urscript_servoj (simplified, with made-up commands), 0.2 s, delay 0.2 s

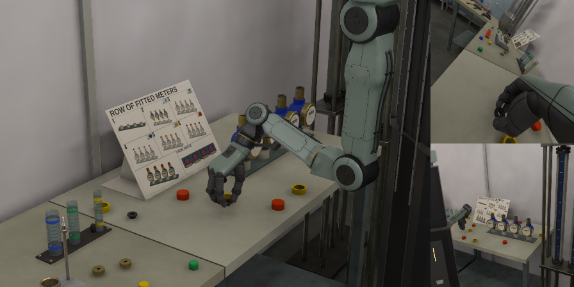R joints 53 -5 113 37 -96 -68, 391 -204 45, 1 0 -100, 92 39 1, 21, tips 19 34 149, 31 74 150, 8 74 150, -13 48 73. Torso joints 736. Base. Camera 753 1593 941, -17 -92 -37, -98 18 0
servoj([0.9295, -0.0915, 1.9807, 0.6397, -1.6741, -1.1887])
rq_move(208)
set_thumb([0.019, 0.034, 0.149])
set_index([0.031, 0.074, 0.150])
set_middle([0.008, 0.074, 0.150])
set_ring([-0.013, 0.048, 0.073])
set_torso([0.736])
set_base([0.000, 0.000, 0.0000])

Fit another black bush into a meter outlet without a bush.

servoj([1.1104, -0.0433, 2.0926, 0.6423, -1.7707, -1.0580])
rq_move(240)
set_thumb([0.020, 0.044, 0.146])
set_index([0.030, 0.069, 0.149])
set_middle([0.007, 0.071, 0.148])
set_ring([-0.013, 0.050, 0.069])
set_base([0.000, 0.000, 0.0003])
